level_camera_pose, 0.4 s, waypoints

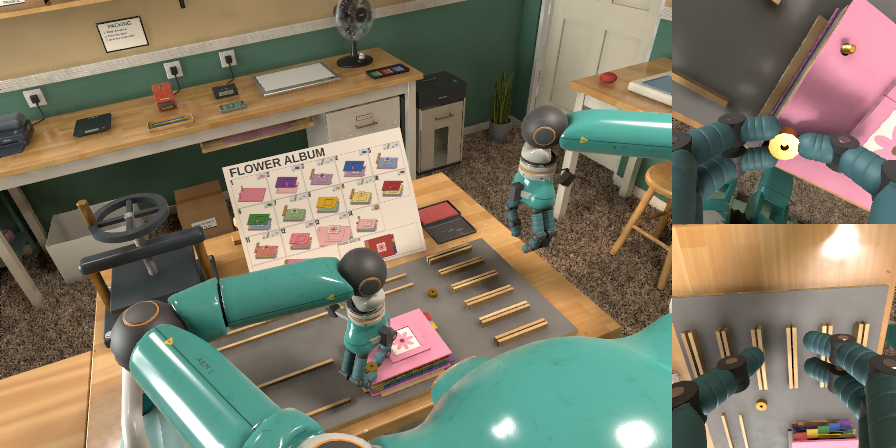R 310 610 745, -1 100 1, 34 1 -94, 30, tips 0 -24 145, 12 23 146, -12 23 147. L -7 705 526, 0 100 1, 66 -1 75, 11, tips 0 17 130, 12 -11 130, -12 -11 130. Base. Camera 1638, -6 59 81, 100 10 0
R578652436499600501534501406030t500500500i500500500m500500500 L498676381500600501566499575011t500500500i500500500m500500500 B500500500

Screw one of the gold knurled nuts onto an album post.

L498676381501600501600499495000t500493497i500505498m500504498
